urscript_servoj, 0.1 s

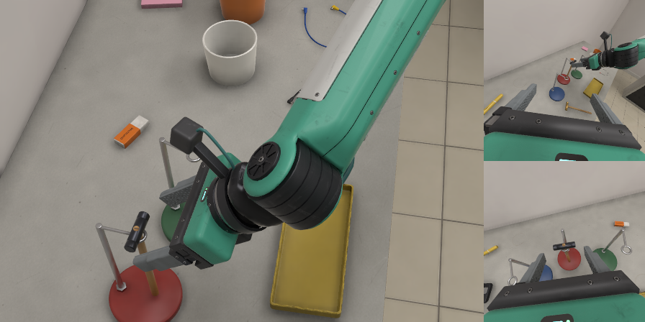R joints -53 129 45 121 -130 60 95, 637 -306 197, 72 -15 -68, -21 -98 0, 78. L joints 62 28 -41 113 -105 69 8, 588 -3 313, 33 -81 -47, -90 -43 10, 110. Torso joints 574. Camera 492 119 888, 7 -60 -80, -100 -6 -4
servoj([-0.9235, 2.2454, 0.7899, 2.1100, -2.2624, 1.0557, 1.6549]) # right
rq_move(74) # right
servoj([1.0812, 0.4888, -0.7083, 1.9718, -1.8280, 1.1964, 0.1361]) # left
rq_move(0) # left
set_torso([0.574])

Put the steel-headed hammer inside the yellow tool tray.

servoj([-0.9522, 2.2710, 0.7762, 2.0694, -2.2884, 1.0341, 1.6771]) # right
rq_move(98) # right
servoj([1.0833, 0.4881, -0.7080, 1.9716, -1.8272, 1.1977, 0.1373]) # left
set_torso([0.573])
